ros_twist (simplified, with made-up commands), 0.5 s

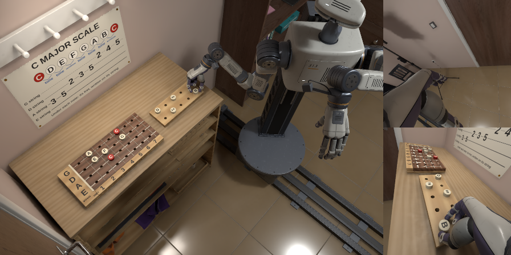R 59 -533 39, 39 6 -92, 16 -99 1, 16, tips 15 25 124, 15 68 125, 6 43 74, -10 40 66, -22 39 59. L 534 -104 431, 0 0 -100, -100 0 0, 96, tips 15 12 123, 21 -106 124, 4 -106 125, -13 -107 122, -28 -104 102. Base. Camera 1078 -516 1400, -51 -2 -86, -5 100 1

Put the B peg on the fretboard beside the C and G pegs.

right_twist: {linear: {x: 0.007, y: -0.012, z: 0.063}, angular: {x: 0.00, y: 0.00, z: 0.00}}
right_gripper: {position: 0.000}
right_thumb: {thumb_x: 0.001, thumb_y: 0.010, thumb_z: -0.002}
right_index: {index_x: 0.001, index_y: -0.010, index_z: -0.002}
right_middle: {middle_x: 0.000, middle_y: 0.000, middle_z: -0.003}
right_ring: {ring_x: 0.000, ring_y: 0.000, ring_z: -0.002}
right_little: {little_x: 0.000, little_y: 0.000, little_z: 0.000}
left_twist: {linear: {x: 0.000, y: 0.000, z: 0.000}, angular: {x: 0.00, y: 0.00, z: 0.00}}
left_gripper: {position: 0.096}
left_thumb: {thumb_x: 0.000, thumb_y: 0.000, thumb_z: 0.000}
left_index: {index_x: 0.000, index_y: 0.000, index_z: 0.000}
left_middle: {middle_x: 0.000, middle_y: 0.000, middle_z: 0.000}
left_ring: {ring_x: 0.000, ring_y: 0.000, ring_z: 0.000}
left_little: {little_x: 0.000, little_y: 0.000, little_z: 0.000}
cmd_vel: {linear: {x: 0.000, y: 0.000}, angular: {z: 0.000}}
